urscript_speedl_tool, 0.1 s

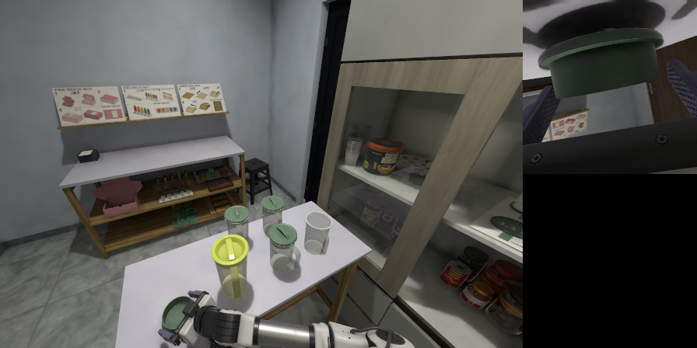R -262 671 318, -80 47 36, -41 0 -91, 110. Base. Head 14 29. Camera 1472, 0 48 88, 100 0 0

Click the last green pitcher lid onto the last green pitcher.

speedl(in_tool([0.020, 0.001, 0.025, 0.00, 0.00, 0.00]), a=5)
rq_move(1)
set_base([0.000, 0.000, 0.00])
set_head([0.00, 0.00])
